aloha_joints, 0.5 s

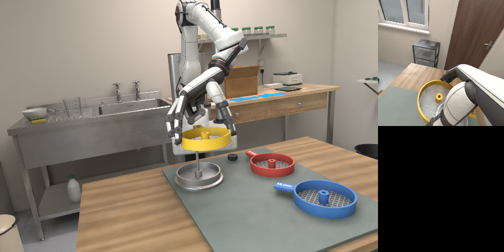R joints -14 3 115 -69 64 116, 633 -2 178, 43 6 -90, 15 -99 0, 128, tips 21 -8 176, 34 141 178, 9 142 178, -14 60 79, -31 59 72. Torso joints 505. Base. Camera 1316 -67 379, -97 3 -25, 6 99 -8
[-0.252, 0.050, 2.004, -1.196, 1.110, 2.020, 0.94, 0.021, -0.008, 0.176, 0.034, 0.141, 0.178, 0.009, 0.142, 0.178, -0.014, 0.060, 0.079, -0.031, 0.059, 0.072, 0.505, 0.000, 0.000, 0.000]

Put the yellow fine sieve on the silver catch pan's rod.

[-0.179, -0.214, 2.293, -1.152, 0.913, 1.936, 0.83, 0.022, 0.017, 0.179, 0.033, 0.127, 0.180, 0.009, 0.130, 0.178, -0.015, 0.061, 0.079, -0.030, 0.059, 0.073, 0.505, 0.000, 0.000, 0.000]
